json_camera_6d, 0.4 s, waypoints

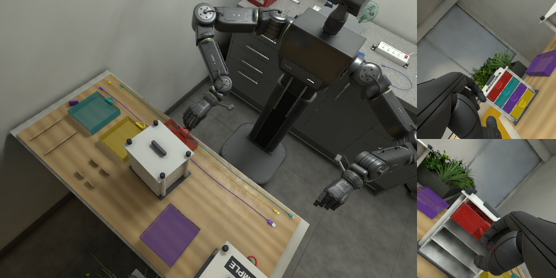R -65 -48 998, -46 73 51, -52 25 -82, 16, tips 12 25 104, 18 54 105, 4 53 105, -10 54 102, -23 56 91. L 352 212 813, -46 74 50, 68 -8 73, 15, tips 14 -20 90, 14 -59 91, 5 -37 62, -8 -34 55, -18 -33 50. Base. Camera 1010, 14 -50 -85
{"right": {"position": [-0.065, -0.048, 0.998], "rotation": [0.720, 0.642, -0.262, -0.519, 0.247, -0.819], "gripper": 0.016, "thumb": [0.012, 0.025, 0.104], "index": [0.018, 0.054, 0.105], "middle": [0.004, 0.053, 0.105], "ring": [-0.010, 0.054, 0.102], "little": [-0.023, 0.056, 0.091]}, "left": {"position": [0.352, 0.212, 0.813], "rotation": [-0.579, -0.670, 0.464, 0.676, -0.076, 0.733], "gripper": 0.015, "thumb": [0.014, -0.020, 0.090], "index": [0.014, -0.059, 0.091], "middle": [0.005, -0.037, 0.062], "ring": [-0.008, -0.034, 0.055], "little": [-0.018, -0.033, 0.050]}, "base": [0.000, 0.000, 0.000]}

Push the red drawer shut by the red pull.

{"right": {"position": [-0.092, -0.024, 0.981], "rotation": [0.720, 0.643, -0.263, -0.519, 0.247, -0.818], "gripper": 0.016, "thumb": [0.012, 0.025, 0.104], "index": [0.018, 0.054, 0.105], "middle": [0.004, 0.053, 0.105], "ring": [-0.010, 0.053, 0.102], "little": [-0.023, 0.056, 0.091]}, "left": {"position": [0.351, 0.212, 0.814], "rotation": [-0.579, -0.671, 0.463, 0.675, -0.076, 0.733], "gripper": 0.015, "thumb": [0.015, -0.019, 0.091], "index": [0.015, -0.059, 0.091], "middle": [0.005, -0.037, 0.062], "ring": [-0.008, -0.034, 0.055], "little": [-0.018, -0.033, 0.050]}, "base": [0.000, 0.000, 0.000]}
